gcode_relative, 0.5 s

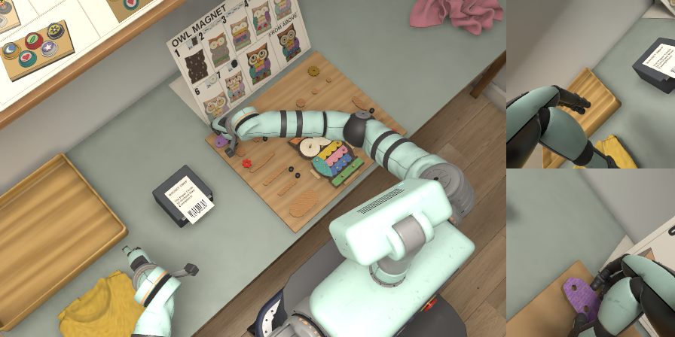R 613 -65 8, -8 -1 -100, 99 11 -8, 22, tips 13 12 91, 14 57 91, 6 37 62. L 401 335 230, -1 0 -100, -100 0 1, 81, tips 13 10 103, 18 -89 104, 3 -90 105. Base. Camera 76 344 1431, 27 -27 -93, -67 -74 2

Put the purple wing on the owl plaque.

T1 G91 G1 X0.0 Y0.5 Z9.1 A0.0 B0.0 C0.3 S16.6
T1 M100 (thumb) 0.5 2.9 -0.5
T1 M100 (index) 0.4 -1.7 -1.6
T1 M100 (middle) 0.0 0.1 -4.9
